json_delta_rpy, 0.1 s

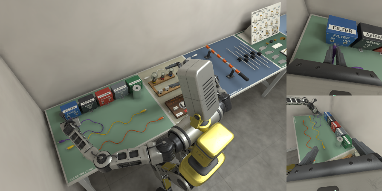R 375 -110 303, 59 66 -47, 81 -47 35, 110. L 635 495 72, 74 -16 -65, -21 -98 0, 12. Base. Camera -154 532 1156, 47 -39 -79, -63 -78 1

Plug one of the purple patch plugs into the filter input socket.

{"left": {"position": {"x": 3.3, "y": 1.6, "z": -8.0}, "rotation": {"roll": -0.1, "pitch": 0.0, "yaw": 1.0}, "grip": 0.00}}
